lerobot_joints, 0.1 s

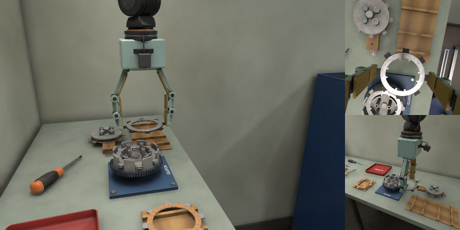R joints 10 45 95 1 40 40, 843 -133 113, -1 1 -100, -77 -64 0, 127. Torso joints 153. Base. Camera 429 524 395, 42 -85 -32, -90 -44 0
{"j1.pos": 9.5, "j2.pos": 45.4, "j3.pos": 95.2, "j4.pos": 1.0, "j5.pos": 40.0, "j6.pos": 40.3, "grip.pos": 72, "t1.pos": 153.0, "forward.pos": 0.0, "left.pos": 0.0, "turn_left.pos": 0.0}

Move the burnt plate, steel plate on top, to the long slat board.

{"j1.pos": 11.8, "j2.pos": 48.1, "j3.pos": 92.8, "j4.pos": 0.1, "j5.pos": 39.0, "j6.pos": 38.8, "grip.pos": 67, "t1.pos": 153.0, "forward.pos": 0.0, "left.pos": 0.0, "turn_left.pos": 0.0}
